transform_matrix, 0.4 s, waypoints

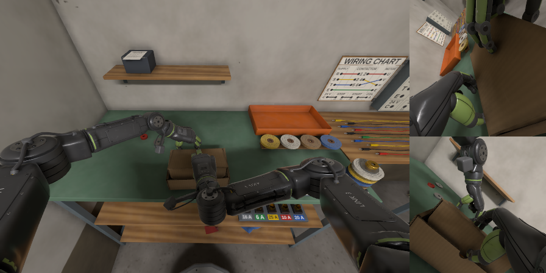R 447 2 106, 52 0 -85, 85 13 51, 53, tips 15 13 124, 24 82 125, 6 81 125, -10 40 66, -21 40 59. L 582 48 64, 22 -2 -98, -9 100 -4, 52, tips 15 -13 125, 24 -80 125, 6 -80 126, -10 -40 66, -21 -39 60. Base. Camera 106 -3 594, 72 -3 -69, -5 -100 0
right matrix: -0.114 0.847 0.520 0.447 0.991 0.135 -0.002 0.002 -0.072 0.515 -0.854 0.106; gripper: 0.053; thumb: 0.015 0.013 0.124; index: 0.024 0.082 0.125; middle: 0.006 0.081 0.125; ring: -0.010 0.040 0.066; little: -0.021 0.040 0.059
left matrix: -0.972 -0.089 0.219 0.582 -0.096 0.995 -0.022 0.048 -0.216 -0.042 -0.975 0.064; gripper: 0.052; thumb: 0.015 -0.013 0.125; index: 0.024 -0.080 0.125; middle: 0.006 -0.080 0.126; ring: -0.010 -0.040 0.066; little: -0.021 -0.039 0.060
base: 0.000 0.000 0.000

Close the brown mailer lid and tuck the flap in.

right matrix: -0.121 0.898 0.423 0.439 0.991 0.133 0.001 -0.011 -0.055 0.420 -0.906 0.108; gripper: 0.037; thumb: 0.015 0.018 0.124; index: 0.024 0.077 0.126; ring: -0.010 0.040 0.067; little: -0.022 0.040 0.059
left matrix: -0.969 -0.100 0.226 0.590 -0.110 0.994 -0.029 0.054 -0.221 -0.053 -0.974 0.094; thumb: 0.016 -0.013 0.124
